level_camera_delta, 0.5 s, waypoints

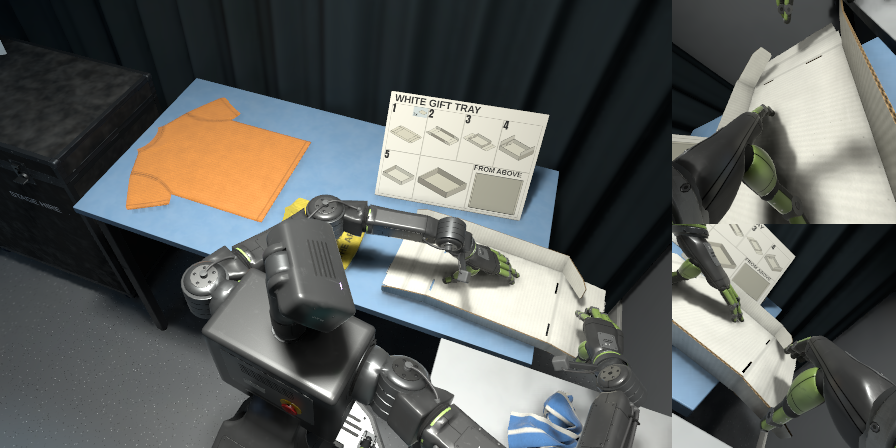R 563 1026 503, 10 93 35, 25 -36 90, 96, tips 15 -12 123, 21 106 124, 4 106 125, -12 107 122, -28 105 102. L 384 1098 695, 0 100 1, -100 0 -2, 96, tips 16 38 104, 22 -133 105, 1 -151 105, -13 -131 104, -31 -125 83. Base. Camera 1892, 1 78 63, 100 -1 0

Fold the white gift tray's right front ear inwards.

R520510530501494500499t500500500i500500500m500500500r500501500l500500500 L500514502499497501500t499498501i498502502m500505505r500500500l500500500 B500500500
